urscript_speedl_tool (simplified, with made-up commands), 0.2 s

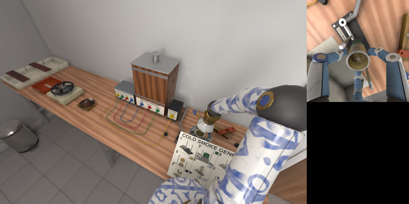R 279 676 435, -3 99 10, 100 3 3, 60, tips 0 -38 146, 33 18 146, -33 19 146. Base. Camera 1609, 0 69 73, 100 0 0

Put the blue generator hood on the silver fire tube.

speedl(in_tool([0.000, 0.000, 0.000, 0.00, 0.00, 0.00]), a=5)
rq_move(134)
set_thumb([0.000, -0.006, 0.000])
set_index([0.000, 0.000, 0.000])
set_middle([0.000, 0.000, 0.000])
set_base([0.000, 0.000, 0.00])
